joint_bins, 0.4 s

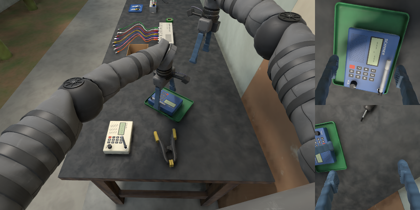R joints 93 25 -96 29 -118 115 -75, 704 -355 189, -6 6 -100, 66 -74 -9, 124. L joints 78 -18 -92 35 -125 92 -112, 603 -168 47, 6 -7 -100, -66 75 -9, 118. Camera 95 -17 622, 63 -14 -77, -22 -98 0

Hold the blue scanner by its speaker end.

114 162 149 234 116 119 205 255 123 164 162 167 144 133 114 141
